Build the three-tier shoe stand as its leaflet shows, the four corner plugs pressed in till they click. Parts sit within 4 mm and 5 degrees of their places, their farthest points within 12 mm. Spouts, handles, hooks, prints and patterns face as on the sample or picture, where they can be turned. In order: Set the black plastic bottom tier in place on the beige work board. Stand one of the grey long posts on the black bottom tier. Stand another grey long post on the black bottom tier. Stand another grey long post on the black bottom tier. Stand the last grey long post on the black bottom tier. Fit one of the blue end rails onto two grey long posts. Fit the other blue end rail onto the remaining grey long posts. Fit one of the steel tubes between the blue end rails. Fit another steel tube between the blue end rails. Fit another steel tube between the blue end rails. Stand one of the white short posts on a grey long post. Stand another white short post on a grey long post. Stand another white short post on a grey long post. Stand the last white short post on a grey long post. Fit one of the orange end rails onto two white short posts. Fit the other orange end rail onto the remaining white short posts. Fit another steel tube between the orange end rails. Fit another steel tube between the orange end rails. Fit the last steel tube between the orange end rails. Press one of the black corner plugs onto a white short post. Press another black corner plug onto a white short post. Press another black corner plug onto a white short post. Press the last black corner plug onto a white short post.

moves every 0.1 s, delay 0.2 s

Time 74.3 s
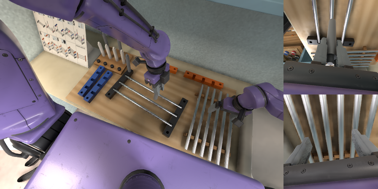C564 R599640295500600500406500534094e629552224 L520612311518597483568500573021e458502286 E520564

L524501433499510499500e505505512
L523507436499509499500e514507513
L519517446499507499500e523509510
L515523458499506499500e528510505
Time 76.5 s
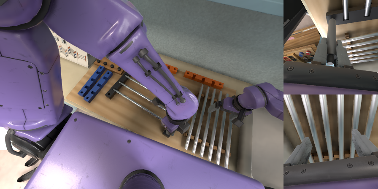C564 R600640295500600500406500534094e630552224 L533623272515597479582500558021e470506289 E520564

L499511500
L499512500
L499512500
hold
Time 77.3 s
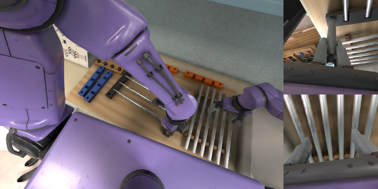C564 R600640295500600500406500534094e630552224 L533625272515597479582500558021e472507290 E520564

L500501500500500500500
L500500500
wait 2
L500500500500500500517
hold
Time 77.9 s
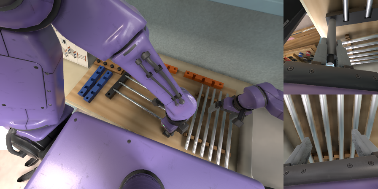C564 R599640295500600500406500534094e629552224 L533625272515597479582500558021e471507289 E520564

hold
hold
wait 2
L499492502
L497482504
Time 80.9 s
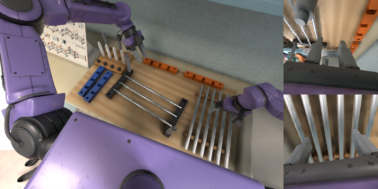C564 R600640295500600500406500534094e630552224 L499617368543584467561500580038e425538327 E520564

L452495558509491513500
L451494557508491513500
L449493555507492512500
L449493553506492510500
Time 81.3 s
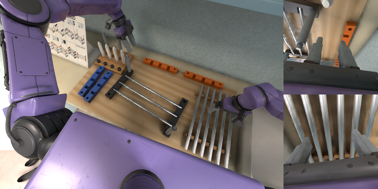C564 R600640295500600500406500534094e629552224 L481616390532593481551500586038e428540329 E520564

L454494547505493508500
L461497540503495505500
L473502529502496503500
L483507519
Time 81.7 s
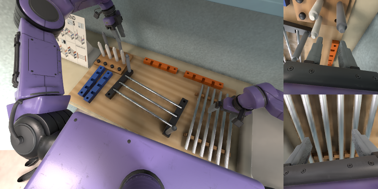C564 R600640295500600500406500534094e629552224 L466614405525596487545500590038e431545332 E520564

L492507510
hold
hold
hold
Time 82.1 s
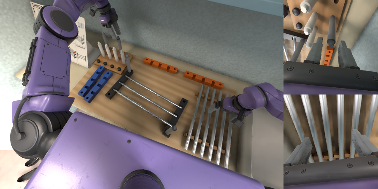C564 R599640295500600500406500534094e629552224 L460616411524596489542500591038e435553335 E520564

hold
L503508500
L505517499500499501500
L507527498
L508532497
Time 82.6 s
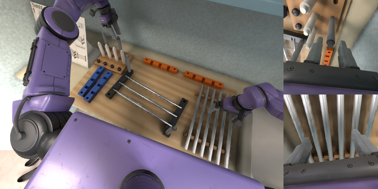C564 R600640295500600500406500534094e629552224 L461616412524597489542500591038e436554335 E520564

L508530497
L506523497501500500500
L504513498
hold
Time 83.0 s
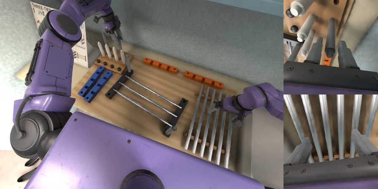C564 R599640295500600500406500534094e629552224 L463626411523597489541500591038e436556336 E520564

hold
L500500500500500500462
hold
hold
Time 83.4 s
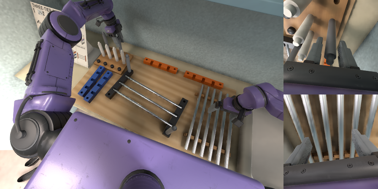C564 R600640295500600500406500534094e629552224 L464629410523597490542500591038e436557336 E520564

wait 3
L500494500
L499486500
L497475498500504500500
L493467496500508500500
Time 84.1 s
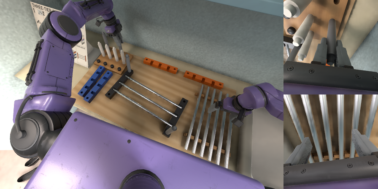C564 R600640295500600500406500534094e629552224 L464628410523597490542500591021e436556335 E520564

L484465489500513500500
L475468482500516500500
L467476471499520500500
L463483462499522500500
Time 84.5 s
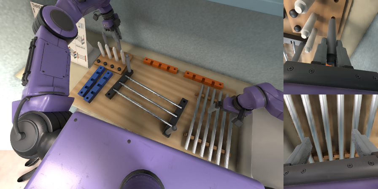C564 R599640295500600500406500534094e629552224 L462620409522597488548500588021e434552334 E520564

L467490453499524500500
L474494449499524500500e451478471
L483496446499525500500
L490496446499525500500
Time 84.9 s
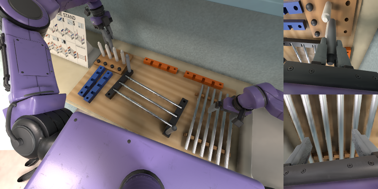C564 R600640295500600500406500534094e630552224 L451613398519597484567500574021e421541328 E520564

L495496447500525500500
L498496447500525500500
L501496448499525500500
L502496449499525500500
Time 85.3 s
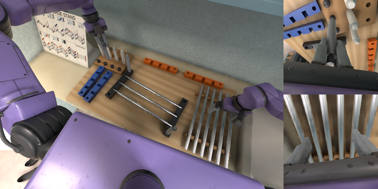C564 R600640295500600500406500534094e629552224 L446611379513597479587499549021e404536316 E520564

L503496450499525500500
L503496450499525500500
L504496450499525501500
L504497450499525501500
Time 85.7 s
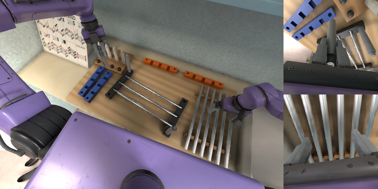C564 R600640295500600500406500534094e629552224 L447610364507597476597499526021e398535310 E520564

L505499450499524501500e479513483
L505501449499524500500e476525486
L505506448499524500500e474538490
L504511449499524500500e476541492
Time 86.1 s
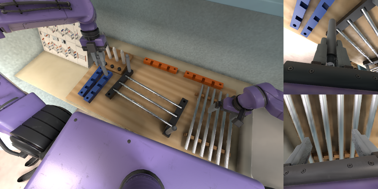C564 R600640295500600500406500534094e629552224 L448609348499597475600500498021e391537303 E520564

L503519456500522500500e482545497
L503526465500519500500e488540500
L502527478500514500500e493532502
L501524489500509500500e496521502
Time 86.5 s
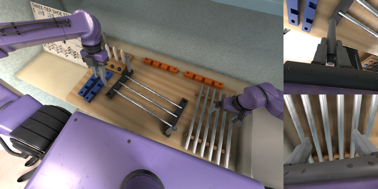C564 R600640295500600500406500534094e630552224 L450612331493597476596500471021e383549300 E520564

L500515496e498512501
L500507499500502500500e499506501
L500502500
hold
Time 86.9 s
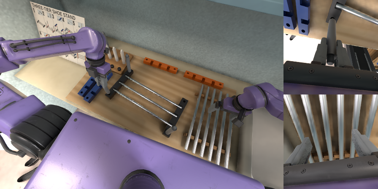C564 R600640295500600500406500534094e629552224 L450620325490597477591500459021e381558301 E520564

hold
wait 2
L499502500499500500500
L499504500
L499505500
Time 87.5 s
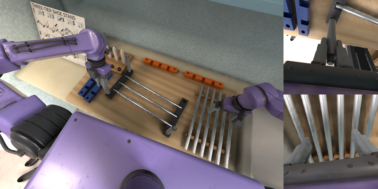C564 R600640295500600500406500534094e629552224 L450621326489597477591500458021e381559301 E520564

L499506500
L499506500
L499506500
L499507499
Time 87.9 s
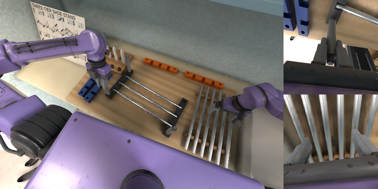C564 R600640295500600500406500534094e629552224 L450622326489597476591500458021e381559301 E520564

L499509500
L499510500
L499510500
L499511500499500500500
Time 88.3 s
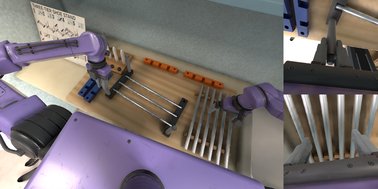C564 R599640295500600500406500534094e629552224 L450624326489597477591500458021e381559302 E520564

L498512500
L498512500
hold
L498509499
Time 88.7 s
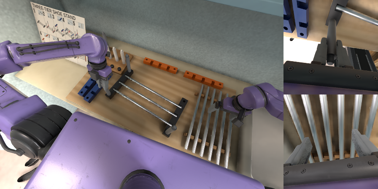C564 R599640295500600500406500534094e629552225 L450625326489597476591500458021e381559302 E520564

L499507500
L499505500
L499503500
L500501500
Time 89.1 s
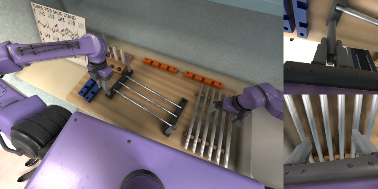C564 R599640296500600500406500534094e629552225 L450625326489597477591500458021e381559302 E520564

L500500500500500500500
hold
hold
hold
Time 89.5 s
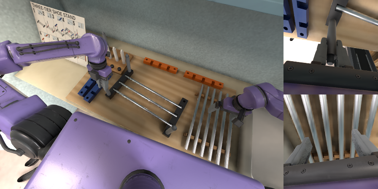C564 R599640295500600500406500534094e629552224 L450625326489597476591500458021e381559302 E520564

L500500499500500500517
hold
hold
L500500500
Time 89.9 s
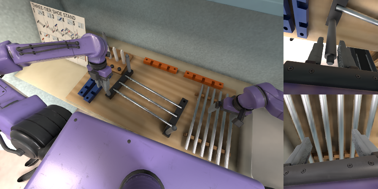C564 R600640295500600500406500534094e629552224 L450625325489597476591500458038e381559302 E520564

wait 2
L501493502
L502484504
L503470507
L504462510
L503462513501498499500
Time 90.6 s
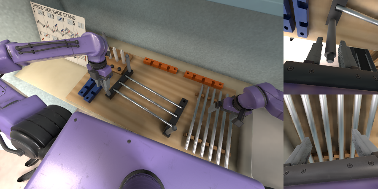C564 R600640295500600500406500534094e630552224 L450623326490597476591499458038e382558302 E520564

L502469517502497499500e505488502
L498480526503494498500e504496503
L495489538505492498500e504499505
L492498552507488498500e505501508
